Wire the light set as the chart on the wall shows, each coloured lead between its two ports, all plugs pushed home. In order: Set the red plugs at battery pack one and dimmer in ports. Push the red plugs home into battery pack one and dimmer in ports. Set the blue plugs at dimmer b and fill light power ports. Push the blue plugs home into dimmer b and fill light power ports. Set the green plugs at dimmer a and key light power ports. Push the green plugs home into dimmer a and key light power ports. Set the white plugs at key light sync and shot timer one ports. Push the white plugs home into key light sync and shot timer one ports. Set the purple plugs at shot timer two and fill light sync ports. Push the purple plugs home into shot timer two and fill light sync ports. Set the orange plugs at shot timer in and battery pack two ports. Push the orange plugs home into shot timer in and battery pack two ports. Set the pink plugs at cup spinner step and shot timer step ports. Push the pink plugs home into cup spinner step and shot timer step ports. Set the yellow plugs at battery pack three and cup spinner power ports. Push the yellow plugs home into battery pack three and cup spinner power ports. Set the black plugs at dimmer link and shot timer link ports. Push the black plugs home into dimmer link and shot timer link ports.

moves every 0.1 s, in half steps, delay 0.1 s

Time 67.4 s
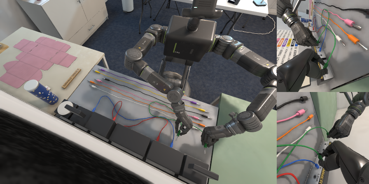C561 R552681282469575441589501455001t515536624i516559625m507545563r490543556l478542551e491633376 L582681268475575438592500462002t516466625i516442626m507456565r490458558l478459552e670637341

R523508478498492499500 L495506493499508502500
R511504492498494499500t501510497i502489497 L496502498
Rt501505498i501494498 L497500501
Rt501504499i501495499m500500501
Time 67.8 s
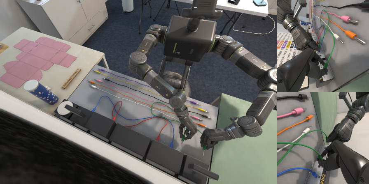C561 R556682279473574439591500459001t515536624i516559625m507545563r490543556l478542551e494635374 L581682267472574439591501459002t516466625i516442626m507456565r490458558l478459552e668639340

Rr500500501l500500501
R499498502m500500502
Rt500506498i500494498r500499501
hold
